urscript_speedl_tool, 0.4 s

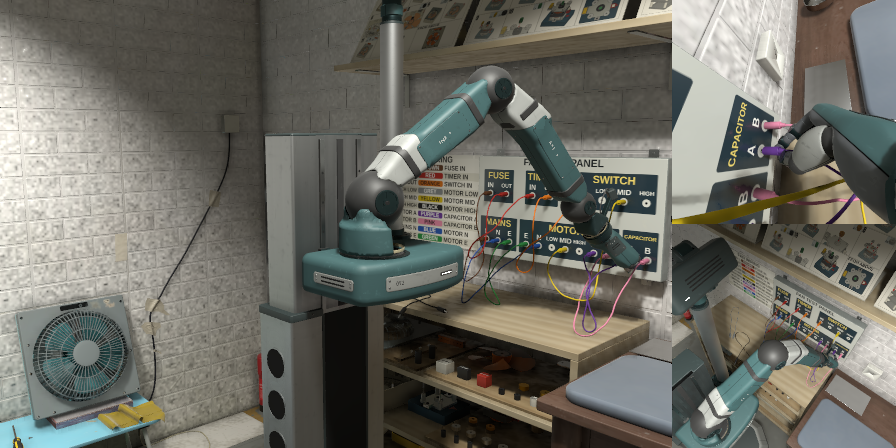R 709 300 1463, 44 43 79, 51 61 -61, 0, tips 8 47 120, 19 52 125, 7 45 64. Base. Camera 457, 0 14 99, 100 1 0

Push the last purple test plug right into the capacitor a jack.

speedl(in_tool([-0.008, 0.000, -0.010, 0.00, 0.01, 0.00]), a=5)
rq_move(254)
set_thumb([-0.001, -0.012, 0.004])
set_index([-0.002, 0.012, 0.003])
set_middle([0.000, 0.000, 0.000])
set_base([0.000, 0.000, 0.000])
